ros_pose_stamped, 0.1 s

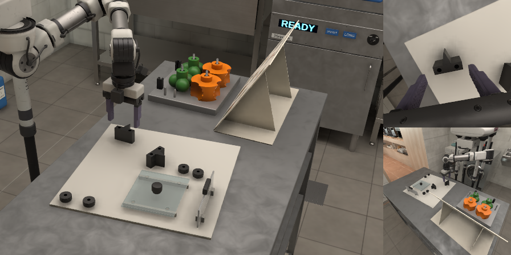R 580 24 961, -1 0 -100, 100 -4 -1, 76. Base. Camera 1216 -1181 1760, -28 81 -52, 93 36 5
pose: {position: {x: 0.5800, y: 0.0244, z: 0.9608}, orientation: {x: -0.720, y: -0.694, z: 0.003, w: 0.004}}
gripper: {position: 0.0765}
base: {forward: 0.0000, left: 0.0000, turn_left: 0.000}

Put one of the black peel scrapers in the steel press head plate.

pose: {position: {x: 0.5819, y: 0.0246, z: 0.9468}, orientation: {x: -0.720, y: -0.694, z: 0.002, w: -0.002}}
base: {forward: -0.0002, left: 0.0001, turn_left: 0.000}
